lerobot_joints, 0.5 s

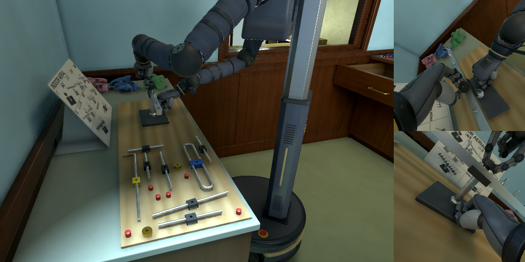R joints 16 -3 -55 67 -12 -24 28, 473 165 791, 26 24 -94, 71 60 35, 0, tips 34 67 99, 20 42 63, 5 40 64, -10 37 58, -22 37 55. L joints 24 51 -37 105 68 -57 -23, 490 218 945, 1 0 -100, -60 80 -1, 10, tips 5 -37 121, 25 -67 126, 6 -59 124, -10 -43 57, -22 -42 52. Torso joints 825. Base. Camera -166 1140 1298, 37 -80 -46, -91 -42 -1
{"right_j1.pos": 15.8, "right_j2.pos": -3.1, "right_j3.pos": -54.8, "right_j4.pos": 67.4, "right_j5.pos": -11.5, "right_j6.pos": -23.8, "right_j7.pos": 28.0, "right_grip.pos": 0, "right_thumb_x.pos": 34.1, "right_thumb_y.pos": 67.1, "right_thumb_z.pos": 99.0, "right_index_x.pos": 20.3, "right_index_y.pos": 42.4, "right_index_z.pos": 63.4, "right_middle_x.pos": 5.2, "right_middle_y.pos": 40.1, "right_middle_z.pos": 63.9, "right_ring_x.pos": -9.8, "right_ring_y.pos": 37.3, "right_ring_z.pos": 58.4, "right_little_x.pos": -22.1, "right_little_y.pos": 37.4, "right_little_z.pos": 54.5, "left_j1.pos": 24.1, "left_j2.pos": 51.2, "left_j3.pos": -37.1, "left_j4.pos": 104.9, "left_j5.pos": 67.8, "left_j6.pos": -57.1, "left_j7.pos": -22.7, "left_grip.pos": 11, "left_thumb_x.pos": 5.1, "left_thumb_y.pos": -37.4, "left_thumb_z.pos": 121.0, "left_index_x.pos": 25.2, "left_index_y.pos": -66.6, "left_index_z.pos": 126.1, "left_middle_x.pos": 6.1, "left_middle_y.pos": -58.7, "left_middle_z.pos": 124.2, "left_ring_x.pos": -10.0, "left_ring_y.pos": -42.5, "left_ring_z.pos": 56.7, "left_little_x.pos": -21.8, "left_little_y.pos": -41.9, "left_little_z.pos": 51.5, "t1.pos": 825.1, "forward.pos": 0.0, "left.pos": 0.0, "turn_left.pos": 0.0}

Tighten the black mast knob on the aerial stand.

{"right_j1.pos": 15.6, "right_j2.pos": -4.1, "right_j3.pos": -53.9, "right_j4.pos": 64.3, "right_j5.pos": -13.5, "right_j6.pos": -22.6, "right_j7.pos": 28.2, "right_grip.pos": 0, "right_thumb_x.pos": 32.2, "right_thumb_y.pos": 60.2, "right_thumb_z.pos": 105.0, "right_index_x.pos": 20.3, "right_index_y.pos": 41.7, "right_index_z.pos": 64.3, "right_middle_x.pos": 5.2, "right_middle_y.pos": 39.9, "right_middle_z.pos": 64.2, "right_ring_x.pos": -9.8, "right_ring_y.pos": 37.3, "right_ring_z.pos": 58.4, "right_little_x.pos": -21.6, "right_little_y.pos": 37.3, "right_little_z.pos": 55.2, "left_j1.pos": 19.3, "left_j2.pos": 50.0, "left_j3.pos": -35.0, "left_j4.pos": 111.5, "left_j5.pos": 49.0, "left_j6.pos": -58.2, "left_j7.pos": 4.9, "left_grip.pos": 46, "left_thumb_x.pos": 16.1, "left_thumb_y.pos": -17.2, "left_thumb_z.pos": 124.3, "left_index_x.pos": 23.8, "left_index_y.pos": -75.6, "left_index_z.pos": 124.8, "left_middle_x.pos": 6.1, "left_middle_y.pos": -75.4, "left_middle_z.pos": 124.9, "left_ring_x.pos": -9.9, "left_ring_y.pos": -40.8, "left_ring_z.pos": 62.8, "left_little_x.pos": -20.9, "left_little_y.pos": -38.9, "left_little_z.pos": 58.8, "t1.pos": 824.3, "forward.pos": -0.1, "left.pos": 0.0, "turn_left.pos": 0.0}
